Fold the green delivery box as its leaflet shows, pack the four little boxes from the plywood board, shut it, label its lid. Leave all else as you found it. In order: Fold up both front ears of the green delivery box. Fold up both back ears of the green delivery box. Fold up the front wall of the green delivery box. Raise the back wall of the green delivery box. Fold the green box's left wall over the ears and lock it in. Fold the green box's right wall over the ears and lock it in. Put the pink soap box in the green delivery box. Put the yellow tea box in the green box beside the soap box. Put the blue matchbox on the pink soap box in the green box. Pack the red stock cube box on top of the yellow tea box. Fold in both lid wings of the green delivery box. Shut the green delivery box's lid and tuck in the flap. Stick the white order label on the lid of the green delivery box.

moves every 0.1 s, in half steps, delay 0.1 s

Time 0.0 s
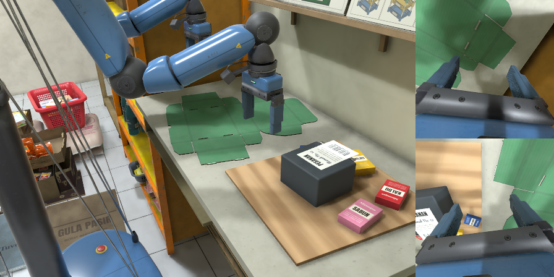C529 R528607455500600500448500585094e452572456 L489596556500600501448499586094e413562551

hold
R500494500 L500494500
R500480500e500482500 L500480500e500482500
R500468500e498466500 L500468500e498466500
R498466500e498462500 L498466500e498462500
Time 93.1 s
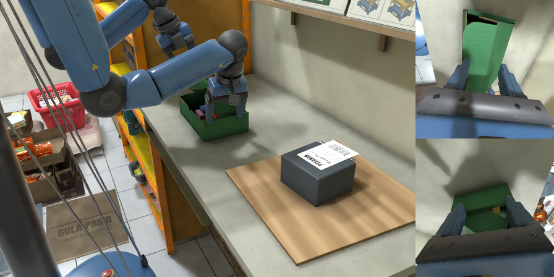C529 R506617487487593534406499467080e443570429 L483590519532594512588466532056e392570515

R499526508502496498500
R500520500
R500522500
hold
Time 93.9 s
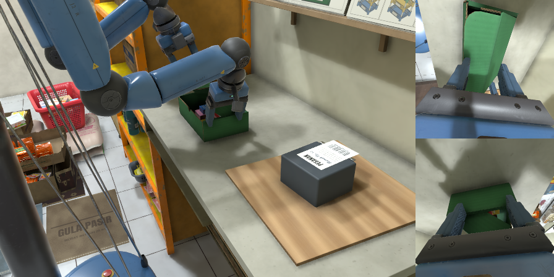C529 R506619488486592536406500465080e444570429 L486590511534594507588466533056e395569513

L542498420485504495500
L524516451488502500500
L507538485493500507500
R500524500 L504544501494500509500
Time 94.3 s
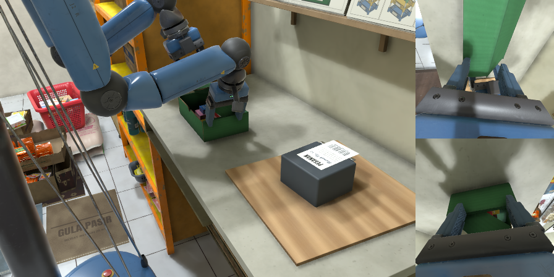C529 R506619488486592537406499465080e444570429 L490593499533594499589469534056e399568512

L507540505494500509500
L511534506500500500500
L513534506506500487500
L513532506508500479500
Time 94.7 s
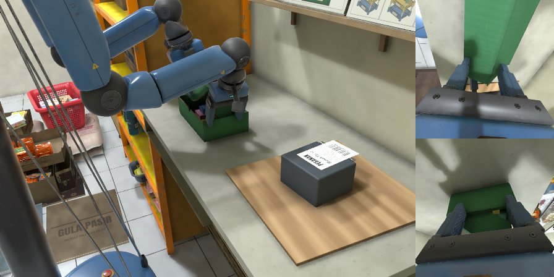C529 R506619488486592537406499465080e444570429 L491600499534594499589469534056e397569512

L515530507508500477500
L519530509507500481500
L521530510506500487500
L515520507
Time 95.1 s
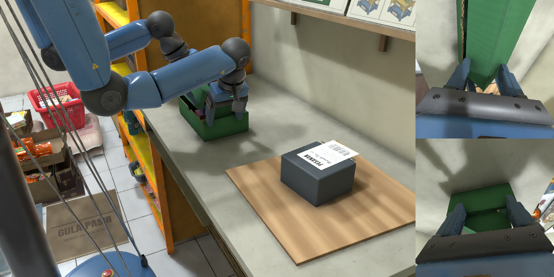C529 R506619488486592537406500465080e444570429 L494606500545589503584456533056e391570513

hold
L508502503500500498500
hold
L508506503
L508516503500500500500
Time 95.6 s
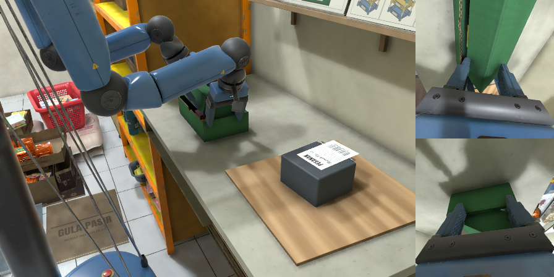C529 R506619488486592537406500465080e444570429 L494607500546589504583455533056e390570513

L505528505500500502500
L505528505
L505522505500500500500
L506518503496500510500
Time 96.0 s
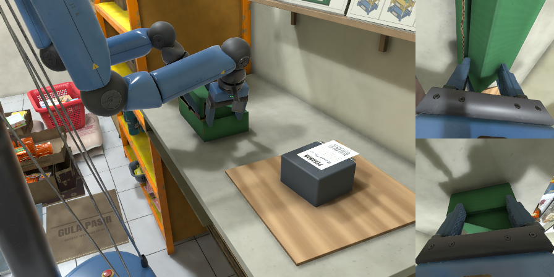C529 R506619488486592537406500465080e444570429 L494612500546589503584456533056e390570513

L506516503493500519500
L508510503493500515500
hold
hold
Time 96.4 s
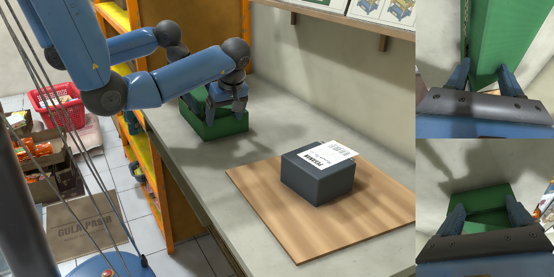C529 R506619488486592537406500465080e444570429 L494613500538592500587464534056e394569513

L505508505
hold
L506502503500500500500
hold
L506502503500500502500
